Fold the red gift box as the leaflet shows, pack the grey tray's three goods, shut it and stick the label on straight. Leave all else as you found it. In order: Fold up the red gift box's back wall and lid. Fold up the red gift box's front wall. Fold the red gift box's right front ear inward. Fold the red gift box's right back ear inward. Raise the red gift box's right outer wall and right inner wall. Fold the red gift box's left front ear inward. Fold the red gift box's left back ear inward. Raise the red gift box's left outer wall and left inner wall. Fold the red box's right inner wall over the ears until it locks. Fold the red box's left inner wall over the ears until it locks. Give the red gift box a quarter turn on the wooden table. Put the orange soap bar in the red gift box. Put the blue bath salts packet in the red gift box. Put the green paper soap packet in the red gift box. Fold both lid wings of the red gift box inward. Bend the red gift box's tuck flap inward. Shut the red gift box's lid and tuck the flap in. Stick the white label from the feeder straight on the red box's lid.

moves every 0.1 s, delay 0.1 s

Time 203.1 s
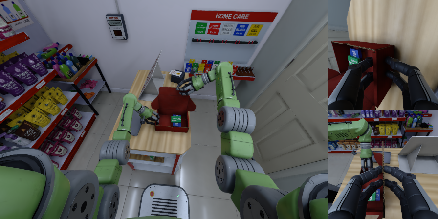C552 R525623384418557506507500600000t519494646i518507646m482507647r482494647e562586304 L485677361556583496418556506006t519511645i518488646m482488646r482513646e452619286 E505552

Rm500465475
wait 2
R499500494509500499500e498520488 Le499499502
R499502489519500498500
R499504483529500498500
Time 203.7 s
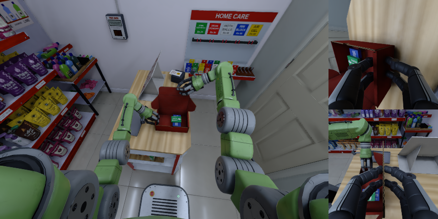C552 R524622384419557509508495600000t519495646i518507646m482506646r482494646e562589302 L486677361556583496417556506006t519511645i518488646m482488646r482513646e452618286 E505552

R498506481536500497500
R498509481540500497500t499523486
R498512482541499497500
R499516484542499496500
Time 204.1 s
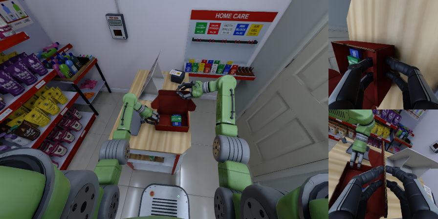C552 R524623379421550535507450586000t519497645i518509646m482506646r482493646e559607282 L486676361556583496417556506006t519510645i518488646m482488646r482513646e452618286 E505552

R499518486543499496500
R499520489543500496500
R499522492542500496500
R499522495542500496500
